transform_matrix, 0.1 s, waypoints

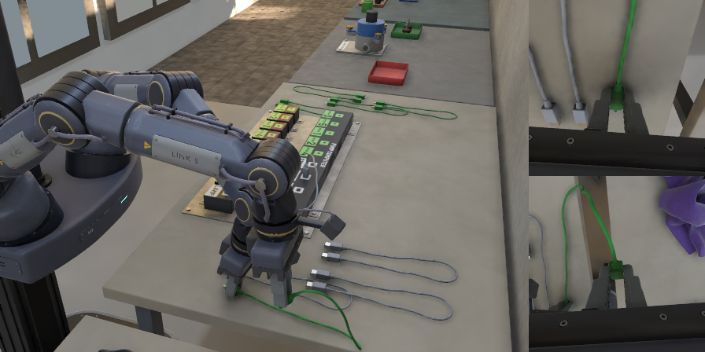R 673 -262 168, 8 0 -100, 0 -100 0, 15. L 529 -114 16, -26 4 -96, -16 -99 0, 15. Base. Camera 846 -875 754, -27 82 -50, 95 31 0
right matrix: 0.996 -0.002 0.084 0.673 -0.002 -1.000 -0.001 -0.262 0.084 0.001 -0.996 0.168; gripper: 0.015
left matrix: 0.953 -0.156 -0.260 0.529 -0.150 -0.988 0.041 -0.114 -0.264 0.000 -0.965 0.016; gripper: 0.015
base: 0.000 0.000 0.000

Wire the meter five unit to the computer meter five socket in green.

right matrix: 0.996 -0.003 0.084 0.673 -0.002 -1.000 -0.002 -0.263 0.084 0.002 -0.996 0.169; gripper: 0.000
left matrix: 0.954 -0.150 -0.258 0.482 -0.144 -0.989 0.040 -0.102 -0.261 -0.001 -0.965 0.045; gripper: 0.000
